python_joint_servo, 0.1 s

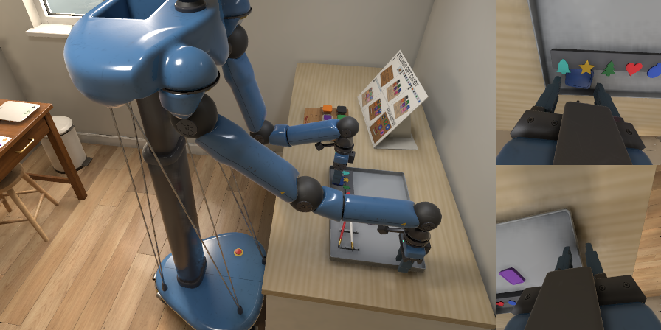R joints 0 45 46 0 -91 0, 683 -217 879, 0 0 -100, 0 -100 0, 28. L joints -8 12 101 0 -113 1, 493 155 880, 0 0 -100, -14 -99 0, 65. Torso joints 697. Base. Camera 335 -897 1840, -14 73 -67, 99 17 -1
right.servo_j([0.002, 0.794, 0.797, -0.001, -1.590, -0.003])
right.gripper.move(0.028)
left.servo_j([-0.147, 0.211, 1.758, -0.002, -1.974, 0.010])
left.gripper.move(0.065)
torso.move(0.697)
base.move(0.000, 0.000, 0.000)

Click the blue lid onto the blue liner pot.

right.servo_j([0.002, 0.798, 0.747, -0.001, -1.542, -0.003])
left.servo_j([-0.147, 0.197, 1.737, -0.002, -1.937, 0.010])
base.move(0.000, 0.000, -0.001)
